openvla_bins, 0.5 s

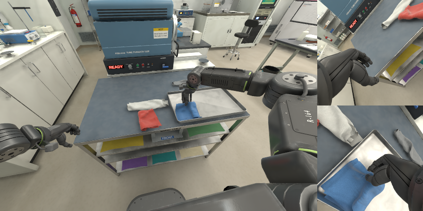R 165 -7 645, 9 93 35, -17 -33 93, 1, tips 13 36 102, 17 49 104, 3 49 104, -11 46 102, -23 48 92. L -354 139 440, 0 69 72, 2 72 -69, 40, tips 12 -13 104, 17 -65 105, 3 -65 105, -11 -66 102, -23 -68 92. Base. Camera 505, 0 -69 -72

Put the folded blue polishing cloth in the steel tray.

125 123 144 128 128 128 0 128 128 128 128 128 128 128 128 128 128 128 128 128 128 128 128 128 128 128 128 128 125 128 128 128 128 128 128 128 128 128 128 128 128 128 128 128 128 128 128
